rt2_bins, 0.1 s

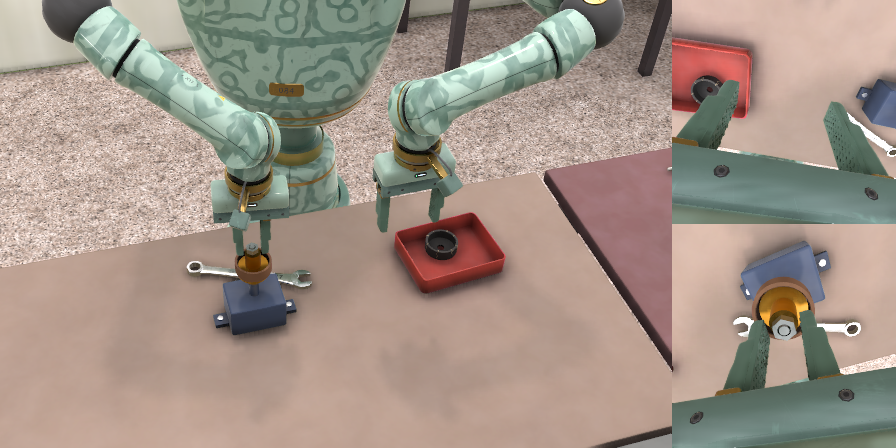R 446 -31 167, 0 0 -100, 18 -98 0, 27. L 420 207 217, 0 0 -100, 33 -94 0, 73. Base. Camera 1446 101 1192, -72 0 -70, -4 100 3

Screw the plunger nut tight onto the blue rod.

0 128 128 128 128 128 129 192 128 128 128 128 128 128 86 128 128 128
